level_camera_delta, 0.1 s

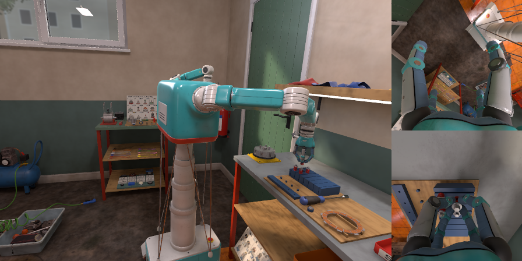R 551 387 988, 0 100 0, 85 0 -53, 12, tips 0 -13 123, 13 0 123, 0 13 123, -13 0 122. L 89 152 1601, 0 100 0, 36 0 -93, 126, tips 0 73 123, 73 0 123, 0 -73 123, -73 0 123. Base. Camera 482, 1 24 97, 100 -3 0

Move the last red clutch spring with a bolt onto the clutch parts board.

R501517495500500500488t500504498i495500498m499494497r505500498 L500500500 B500500500
